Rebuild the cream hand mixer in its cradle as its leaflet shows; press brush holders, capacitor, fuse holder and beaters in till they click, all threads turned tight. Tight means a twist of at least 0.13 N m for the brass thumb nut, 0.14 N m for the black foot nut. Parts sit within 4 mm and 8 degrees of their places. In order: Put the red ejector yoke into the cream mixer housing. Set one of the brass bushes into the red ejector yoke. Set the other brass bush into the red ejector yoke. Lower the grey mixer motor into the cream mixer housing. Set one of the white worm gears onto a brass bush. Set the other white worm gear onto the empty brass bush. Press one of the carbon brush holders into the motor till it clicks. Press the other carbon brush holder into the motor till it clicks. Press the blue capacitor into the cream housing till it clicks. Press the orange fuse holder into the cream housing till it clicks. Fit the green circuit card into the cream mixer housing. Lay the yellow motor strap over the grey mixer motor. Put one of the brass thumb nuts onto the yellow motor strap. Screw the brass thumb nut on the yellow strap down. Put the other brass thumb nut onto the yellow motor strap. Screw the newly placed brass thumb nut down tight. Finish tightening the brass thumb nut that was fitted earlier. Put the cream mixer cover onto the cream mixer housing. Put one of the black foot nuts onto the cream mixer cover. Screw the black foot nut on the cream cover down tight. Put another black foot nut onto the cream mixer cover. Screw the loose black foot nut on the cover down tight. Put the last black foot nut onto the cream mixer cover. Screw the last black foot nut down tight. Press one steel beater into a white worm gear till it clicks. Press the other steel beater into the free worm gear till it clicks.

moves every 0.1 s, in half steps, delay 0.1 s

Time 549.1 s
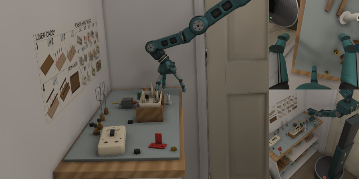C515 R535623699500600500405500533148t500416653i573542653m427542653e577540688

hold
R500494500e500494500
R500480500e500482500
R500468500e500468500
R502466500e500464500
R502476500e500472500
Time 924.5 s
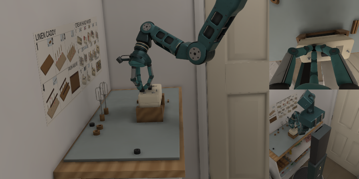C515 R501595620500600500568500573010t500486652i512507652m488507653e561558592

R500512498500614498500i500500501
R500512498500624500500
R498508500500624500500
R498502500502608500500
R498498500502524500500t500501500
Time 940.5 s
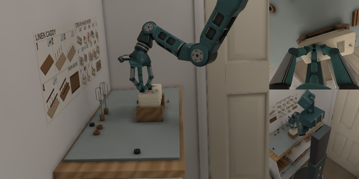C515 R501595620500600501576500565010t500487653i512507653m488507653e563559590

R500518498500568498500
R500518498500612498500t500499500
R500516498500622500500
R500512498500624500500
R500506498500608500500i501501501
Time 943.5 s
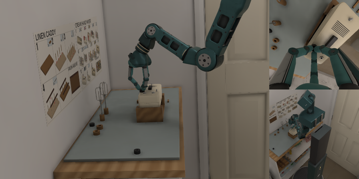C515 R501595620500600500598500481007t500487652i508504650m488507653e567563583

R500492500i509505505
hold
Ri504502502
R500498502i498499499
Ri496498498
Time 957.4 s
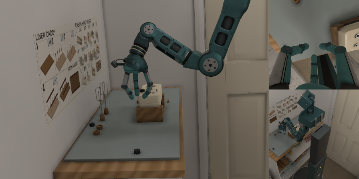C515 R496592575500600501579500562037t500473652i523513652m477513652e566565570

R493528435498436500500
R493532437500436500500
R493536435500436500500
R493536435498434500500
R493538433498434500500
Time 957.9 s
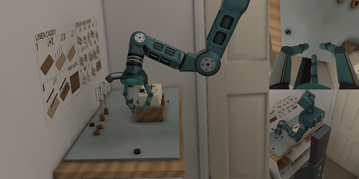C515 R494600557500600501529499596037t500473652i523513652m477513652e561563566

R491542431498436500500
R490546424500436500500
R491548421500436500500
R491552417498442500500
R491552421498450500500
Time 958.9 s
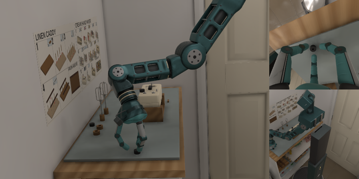C515 R491622525501600501446500584037t500473652i523513652m477513652e545553552

hold
hold
hold
hold
hold
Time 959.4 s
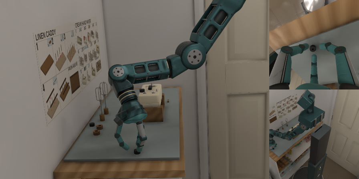C515 R491622525500600500446500584037t500473652i523513652m477513652e545553553

R502500500
hold
hold
hold
R506500503
R510500505
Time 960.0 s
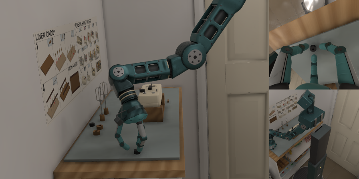C515 R491622525500600500446500584037t500473652i523513652m477513652e545553553

hold
hold
hold
R500514500t500502500i499499500m502499500
R500526500t500504500i497498500m504498500
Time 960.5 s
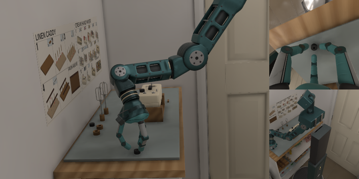C515 R492622526500600500446500584037t500473652i523513652m477513652e546555553

R500522502
R500510502500500502500t500504501i497498501m504497500
Rt500504501i497498501m504497500
Rt500504500i496498500m504498500
Rt500506500i495497500m505497500
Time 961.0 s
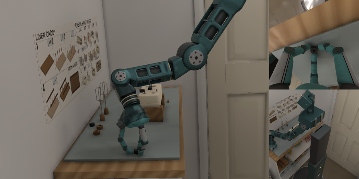C515 R492626526500600500446500584026t500479653i519511653m482510653e546554553

R500502500t500506500i495497500m505497500
Rt500505500i495497500
Rt500502499i499499499m501499499
R498496502t500505497i495497497m505497497
R498488502500498502500t500508496i491495495m510494495
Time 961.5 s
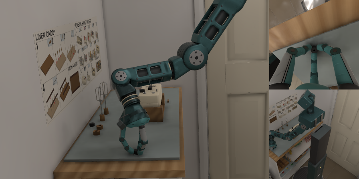C515 R492626526500600500446500584019t500482653i516509653m485509653e546554553

R498478502499488510500t500510495i488493493m512493493
R499474506500478520500t500509496i488493494m512493494
R506470517503466530500
R509466529504458539500
R514466542507456545500
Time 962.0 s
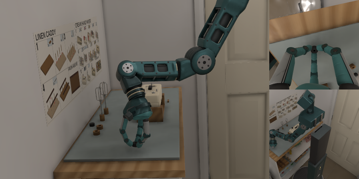C515 R492619528482598499432489572016t500484652i515508652m486508652e553559554

R518470552513458546500
R520474558517460544500
R519476562522458541500
R521478563526456535500
R523480563531454531500
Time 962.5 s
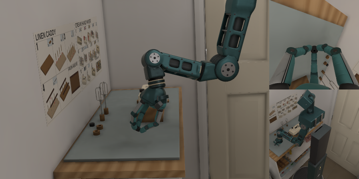C515 R496611543446584496421451537016t500484652i515508652m486508652e575568560

R522480559534452524500
R520480556534452518500
R516480554537452512500
R516482552540450506500
R514480554540450502500
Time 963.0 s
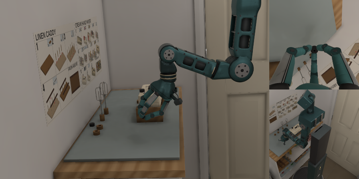C515 R501605559433574492428433483016t500484652i515508652m486508652e589570562

R512480556539452496500
R512480558539452490500
R514480560540452486500
R515480562536454480500
R515480564535454474500
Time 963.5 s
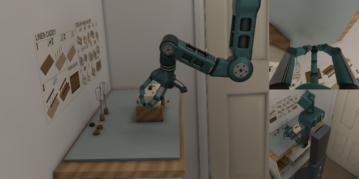C515 R505600575443582491444453432016t500484652i515508652m486508652e589570563

R515476570533456469500
R516474576530458465500
R519470587526462463500
R522468595520466460500
R523470599514470459500
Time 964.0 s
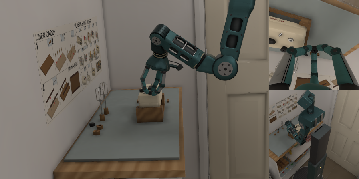C515 R511593596473596498468489406016t500484652i515508652m486508652e578569566

R521474599508472463500
R519484583503478472500
R516494560500484480500i489495495
R509498531i489495494
R503498508i489495494m512494493
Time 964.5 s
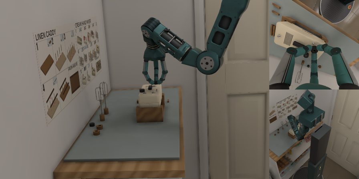C515 R516589618500600499486499401016t500484652i515508652m486508652e566565576

R500500498502498500500i488495494
Ri489495495
Ri488495495m512494494
R500504500i488495495m512494494
R500520500i488495494m512494494
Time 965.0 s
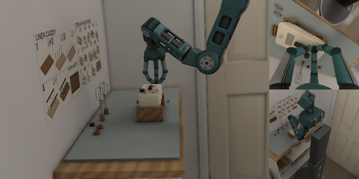C515 R517589618500600500487500401016t500484652i515509652m486508652e566564576

R498536500i488495494m512494494
R498530498i488495494m512494494
R500516500i488495494m512494494
R500512500i488495494m512494494
R500512500t500508497i488495494m512494494
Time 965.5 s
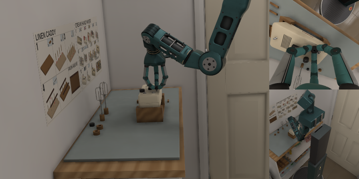C515 R516595618500600500487500401016t500484652i515508652m486508652e568565575

R500508500i488495494m512494494
R500504500i488495494m512494494
R500504500t500508496i488495494m512494494
R500504500i488495494m512494494
Ri488495494m512494494
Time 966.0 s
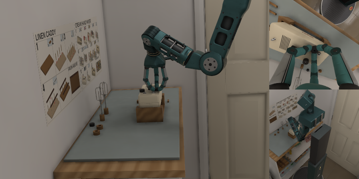C515 R516597618500600500487500401016t500484652i515508652m486508652e569566575

Ri488495495m512494494
Ri489495495m512494494
Ri488495495m512494494
Rt500506498i491496496m509496496
Rt500502499i497499499m503498499
R500500500t500499500i501500500m499500500
R500498500t500499500i501501500m499501500
R500496500t500498500i502501500m498501500
R500488500
R500480498
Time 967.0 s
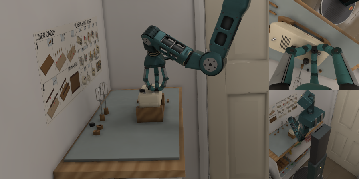C515 R516597618500600500487500401020t500482653i516509653m484509653e569566575

R500486498t500499500
R500494500m499501500
Rt500499500
hold
R500500500500496500500t500503500i498499500m503498500
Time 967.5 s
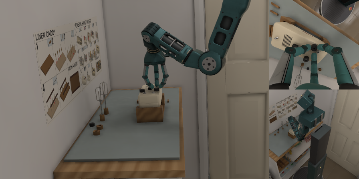C515 R516594618500600500487500401023t500480653i517510652m483510653e568565575

R500496500500466500500t500505500i496498500m504497500
R500494500500434500500t500505500
R502494500500418500500t500505500i496497500m505497500
R502496500500414500500t500505500i495497500m505497500
R500500500500416500500t500505500m505497500
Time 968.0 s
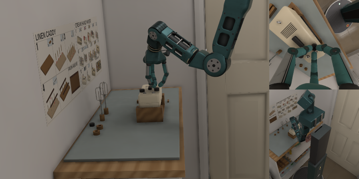C515 R517593618500600500535500406012t500486653i513508653m488507653e573567574

R500502500500422500500t500505500i495497500m505497500
R500502500500450502500t500505500i495497500m505497500
Rt500505500i495497500m505497500
R500500500t500501499i498499499m502499499
R500500500500500500500t500505497i494496496m507496496
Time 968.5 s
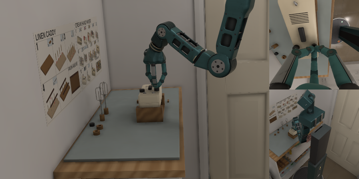C515 R516593618500600500573500432000t500492654i508504654m493504654e578568574

Rt500506497i493496496m507496496
hold
R502508500t500503499i497498498m504498498
R502514500500508500500t500498499i501501499m499501498
R502516500500548500500t500495499i504502499m495503499
R502520500498592498500t500494500i504502500
